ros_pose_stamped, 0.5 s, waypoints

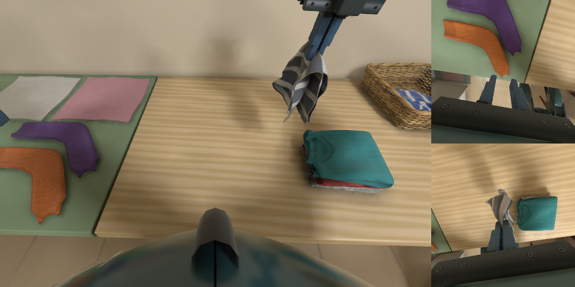R 478 -179 266, 10 4 -99, 0 -100 -5, 3. L 360 372 213, -1 1 -100, -9 -100 -1, 28. Base. Head 0 48. Camera 108 1 429, 67 0 -74, 0 -100 0
right_pose: {position: {x: 0.4779, y: -0.1794, z: 0.2660}, orientation: {x: -0.999, y: 0.003, z: -0.048, w: 0.023}}
right_gripper: {position: 0.0031}
left_pose: {position: {x: 0.3602, y: 0.3721, z: 0.2127}, orientation: {x: -0.999, y: 0.047, z: 0.006, w: 0.005}}
left_gripper: {position: 0.0284}
base: {forward: 0.0000, left: 0.0000, turn_left: 0.000}
head: {pan: -0.001, tilt: 0.839}

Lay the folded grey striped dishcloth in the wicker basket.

right_pose: {position: {x: 0.4780, y: -0.1798, z: 0.2660}, orientation: {x: -0.999, y: 0.003, z: -0.048, w: 0.023}}
right_gripper: {position: 0.0000}
left_pose: {position: {x: 0.3595, y: 0.3713, z: 0.2129}, orientation: {x: -0.999, y: 0.047, z: 0.006, w: 0.005}}
base: {forward: 0.0009, left: -0.0525, turn_left: -0.001}
head: {pan: 0.002, tilt: 0.835}
